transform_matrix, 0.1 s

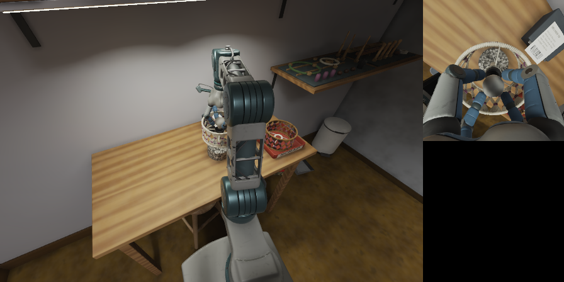R 590 -88 216, 0 0 -100, 12 -99 0, 51, tips 0 -35 157, 35 0 157, 0 35 157, -35 0 157. Base. Head -18 45. Camera 17 138 699, 67 -22 -71, -31 -95 0
matrix: 0.993 0.116 -0.002 0.590 0.116 -0.993 0.001 -0.088 -0.002 -0.001 -1.000 0.216; gripper: 0.051; thumb: 0.000 -0.035 0.157; index: 0.035 0.000 0.157; middle: 0.000 0.035 0.157; ring: -0.035 0.000 0.157
base: 0.000 0.000 0.000
head: -0.313 0.785

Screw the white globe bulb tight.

matrix: 0.842 0.540 -0.002 0.590 0.540 -0.842 0.000 -0.088 -0.002 -0.001 -1.000 0.216; gripper: 0.053; thumb: 0.000 -0.036 0.157; index: 0.036 0.000 0.157; middle: 0.000 0.036 0.157; ring: -0.036 0.000 0.157
